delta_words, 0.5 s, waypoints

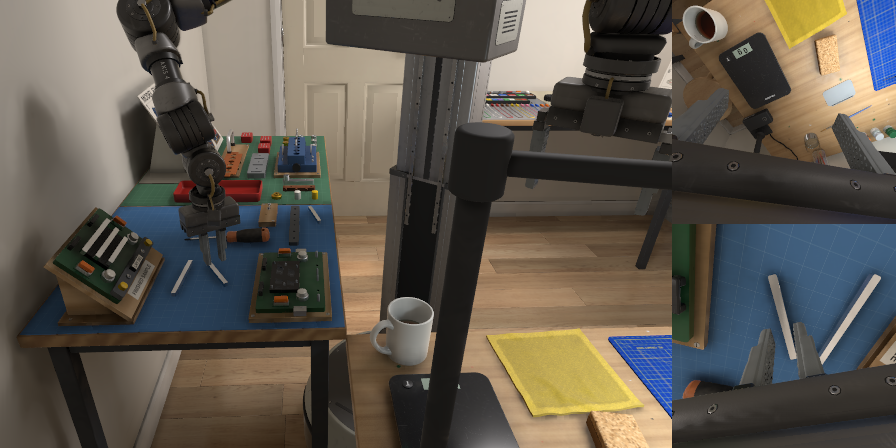R -249 545 875, 0 100 0, -83 0 -56, 21. L 298 227 525, 0 100 0, 81 0 -59, 110. Camera 590, 1 47 88, 100 -2 0

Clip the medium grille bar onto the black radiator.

R down 30 near 1 tipaway 0 L right 0
